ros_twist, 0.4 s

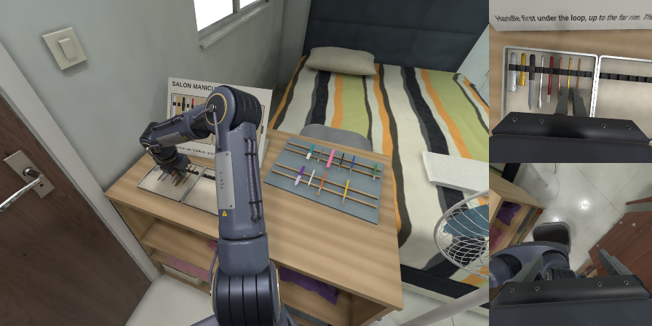R 240 -259 322, 0 0 -100, 0 -100 0, 110. L 11 704 35, 19 19 -96, 72 -70 0, 8. Base. Head 67 44. Camera 2 77 660, 28 66 -70, 92 -39 0

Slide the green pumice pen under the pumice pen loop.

right_twist: {linear: {x: 0.001, y: 0.000, z: 0.000}, angular: {x: 0.00, y: 0.00, z: 0.00}}
right_gripper: {position: 0.110}
left_twist: {linear: {x: 0.176, y: -0.081, z: 0.032}, angular: {x: 0.03, y: -0.04, z: -0.03}}
left_gripper: {position: 0.009}
cmd_vel: {linear: {x: 0.000, y: 0.000}, angular: {z: 0.000}}
head: {pan: 0.00, tilt: 0.00}
